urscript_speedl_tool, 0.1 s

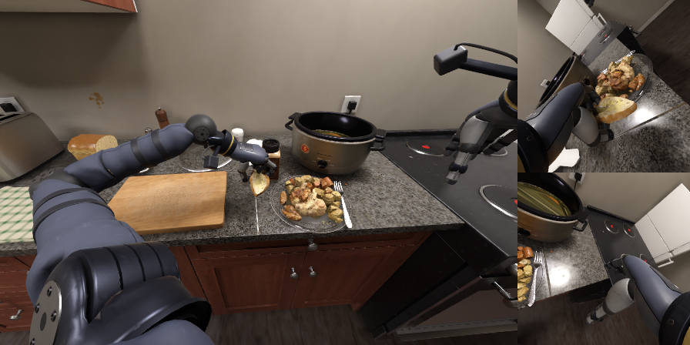R 371 190 285, 0 100 0, 66 0 75, 96, tips 15 -12 123, 21 106 124, 4 106 125, -13 107 122, -28 104 102. L 3 342 428, 19 97 13, -97 21 -12, 15, tips 17 -26 107, 17 -69 108, 6 -44 73, -10 -41 65, -22 -39 58. Camera 429, 0 60 80, 100 0 0

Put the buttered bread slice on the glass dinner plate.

speedl(in_tool([0.000, 0.000, 0.000, 0.00, 0.00, 0.00]), a=5) # right
rq_move(0) # right
set_thumb([0.000, 0.000, 0.000]) # right
set_index([0.000, 0.000, 0.000]) # right
set_middle([0.000, 0.000, 0.000]) # right
set_ring([0.000, 0.000, 0.000]) # right
set_little([0.000, 0.000, 0.000]) # right
speedl(in_tool([-0.023, -0.185, 0.054, 0.14, 0.02, -0.02]), a=5) # left
rq_move(219) # left
set_thumb([0.000, 0.000, 0.000]) # left
set_index([0.000, 0.000, 0.000]) # left
set_middle([0.000, 0.000, 0.000]) # left
set_ring([0.000, 0.000, 0.000]) # left
set_little([0.000, 0.000, 0.000]) # left
